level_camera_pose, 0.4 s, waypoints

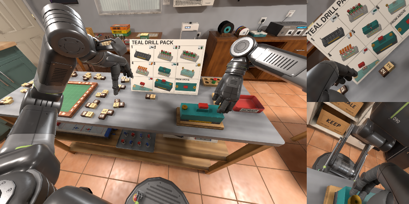R 280 347 279, 0 100 0, -47 0 -88, 16, tips 15 31 124, 24 61 125, 5 63 125, -10 43 56, -22 42 51. L -130 246 340, 0 100 -1, -31 -1 -95, 96, tips 15 12 123, 21 -106 124, 4 -106 125, -13 -107 122, -28 -104 102. Base. Head 18 40. Camera 413, -3 73 68, 100 4 0
R570587320500600500453500412016t500500500i500500500m500500500r500500500l500500500 L467561335500600499469499405096t500500500i500500500m500500500r500500500l500500500 B500500500 E500500

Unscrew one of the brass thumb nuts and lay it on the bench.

R570584320500600500453500412002t501510497i498493497m500495498r500499500l501498502 L468561335
